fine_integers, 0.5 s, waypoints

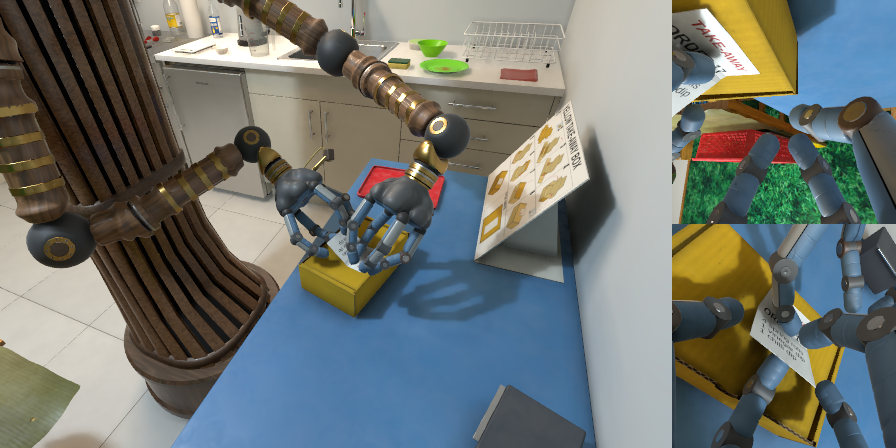R 608 -61 889, 81 -20 -56, -24 -97 -1, 95, tips 0 -58 179, 31 0 174, 0 57 179, -7 0 174. L 696 -136 910, -35 -62 -71, 85 11 -52, 20, tips 0 20 179, 82 -3 178, 0 -19 179, -19 0 179. Base. Camera 858 -623 1408, -32 71 -62, 92 39 -3
60785,-6074,88854,26595,-3351,14172,9522,0,-5759,17893,3073,-25,17450,-36,5723,17885,-717,-34,17436,69595,-13650,90953,16686,22708,-11616,1960,0,2003,17888,8218,-322,17845,18,-1917,17872,-1917,3,17860,0,0,0

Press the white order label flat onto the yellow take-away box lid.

60467,-5962,88860,26594,-3347,14172,9500,0,-5783,17890,3095,-26,17446,-36,5730,17879,-602,-54,17355,69668,-13605,90639,16749,22480,-11561,1993,0,1967,17879,9482,682,17615,-21,-2007,17894,-1950,-4,17877,-8,-13,2
